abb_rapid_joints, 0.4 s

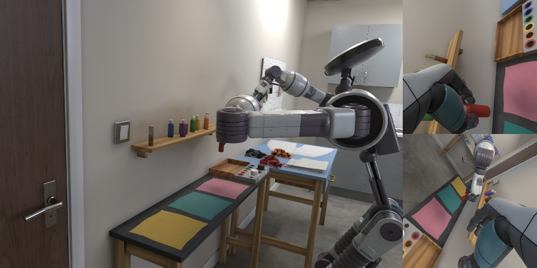R joints 108 76 -63 112 115 -72 -60, 626 -335 1262, 42 -1 -91, 1 100 0, 58, tips 21 18 153, 30 97 154, 6 97 154. L joints 107 41 -83 127 45 -81 32, 656 47 1097, 35 34 -87, -70 71 0, 20, tips 21 -36 154, 30 -77 155, 6 -76 155. Torso joints 487. Base. Camera 51 1520 1437, 44 -88 -19, -89 -46 6
T_ROB_R: MoveAbsJ [108.1,75.8,-62.6,111.7,114.7,-71.8,-60.0], vmax, fine, tool0;
T_ROB_R: g_MoveTo 58.4;
T_ROB_R: Set_thumb [21.4,18.4,153.4];
T_ROB_R: Set_index [30.1,97.0,154.4];
T_ROB_R: Set_middle [5.6,97.4,154.3];
T_ROB_L: MoveAbsJ [107.1,41.5,-83.5,126.9,45.0,-81.2,31.6], vmax, fine, tool0;
T_ROB_L: g_MoveTo 20.0;
T_ROB_L: Set_thumb [21.4,-35.9,153.5];
T_ROB_L: Set_index [29.7,-77.0,154.9];
T_ROB_L: Set_middle [5.8,-75.5,154.6];
Set_torso [487.5];
Set_base [0.0,0.0,0.0];

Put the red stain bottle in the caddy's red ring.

T_ROB_R: MoveAbsJ [108.2,75.9,-62.5,111.7,114.8,-71.9,-60.0], vmax, fine, tool0;
T_ROB_R: g_MoveTo 58.9;
T_ROB_R: Set_thumb [21.4,18.2,153.4];
T_ROB_R: Set_index [30.1,98.0,154.4];
T_ROB_L: MoveAbsJ [105.3,30.0,-86.1,122.9,40.0,-85.3,37.5], vmax, fine, tool0;
T_ROB_L: g_MoveTo 5.3;
T_ROB_L: Set_thumb [23.2,-48.9,150.5];
T_ROB_L: Set_index [29.2,-67.9,152.0];
T_ROB_L: Set_middle [6.1,-72.0,153.4];
Set_torso [486.7];
Set_base [-0.1,-0.2,0.0];
